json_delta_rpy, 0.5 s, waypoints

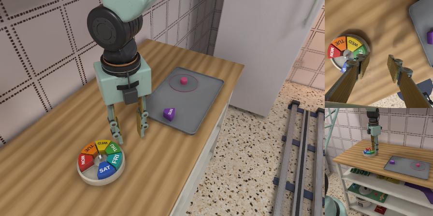R 798 112 95, 1 1 -100, -60 -80 -1, 54. Camera 508 444 611, 34 -64 -69, -88 -48 1

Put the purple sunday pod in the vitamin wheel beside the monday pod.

{"arm": {"position": {"x": -10.3, "y": -59.7, "z": -0.2}, "rotation": {"roll": -0.3, "pitch": 0.5, "yaw": 41.3}}}
